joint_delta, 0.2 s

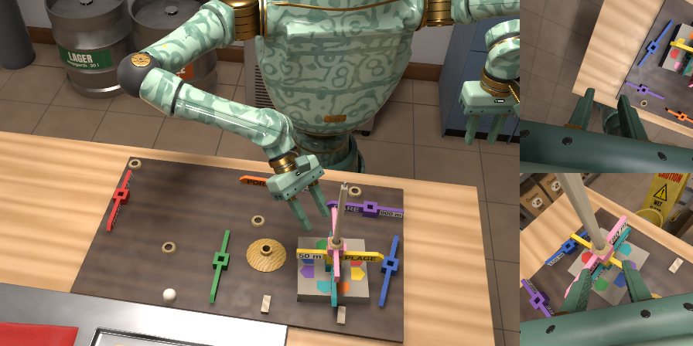R joints 105 49 -106 120 -140 53 -143, 544 -119 945, 55 40 -73, 60 -80 1, 44. L joints 135 43 -107 102 147 -109 86, 492 210 1098, 7 0 -100, -8 -100 0, 34. Torso joints 271. Base. Camera 1270 -294 1890, -67 6 -74, 9 100 -1

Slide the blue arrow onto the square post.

R565545466518636555377500 L422489523546367593483500 B500500500
